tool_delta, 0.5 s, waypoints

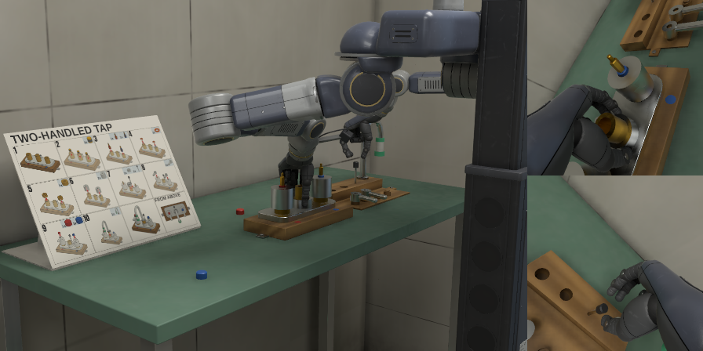R 270 366 2065, 0 100 0, -86 0 51, 28, tips 15 25 125, 24 68 126, 6 68 125, -10 40 66, -21 39 59. L 95 422 1740, 0 100 0, 16 0 -99, 48, tips 15 -13 124, 24 -77 125, 6 -77 125, -10 -42 56, -22 -42 51. Base. Camera 487, 0 20 98, 100 0 0

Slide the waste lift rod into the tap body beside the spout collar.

R500500500500500500501t500500500i500499500m500500500r500500500l500500500 L500500500500500500506t500502500i500496500m500496500r500501507l501502506 B500500500
